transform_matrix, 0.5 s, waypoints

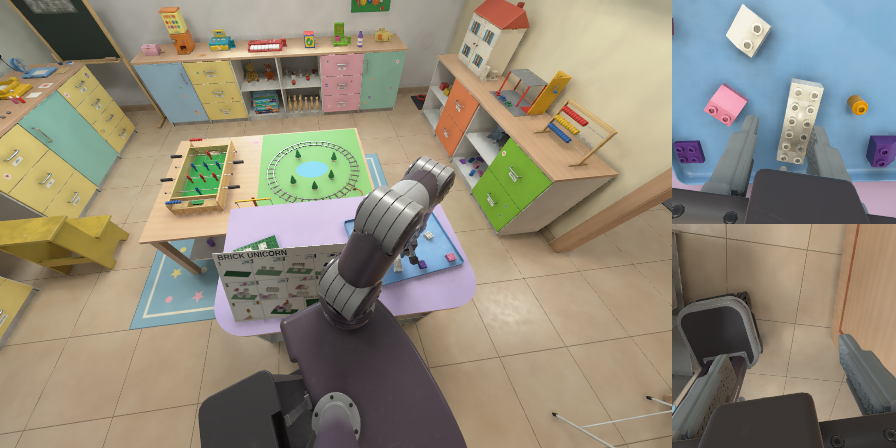R 323 -433 1031, 0 0 -100, 0 -100 0, 94. L 365 335 848, -3 4 -100, 91 -42 -4, 45. Base. Head 65 56. Camera -27 64 1673, 24 51 -83, 91 -42 0
right matrix: 1.000 0.000 -0.002 0.323 0.000 -1.000 0.000 -0.433 -0.002 0.000 -1.000 1.031; gripper: 0.094
left matrix: 0.419 0.907 -0.027 0.365 0.907 -0.418 0.040 0.335 0.025 -0.042 -0.999 0.848; gripper: 0.045
base: 0.000 0.000 0.000
head: 1.134 0.975

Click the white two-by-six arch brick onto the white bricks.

right matrix: 1.000 0.000 -0.001 0.323 0.000 -1.000 0.000 -0.432 -0.001 0.000 -1.000 1.031
left matrix: 0.408 0.913 -0.012 0.376 0.913 -0.408 0.001 0.319 -0.004 -0.011 -1.000 0.830
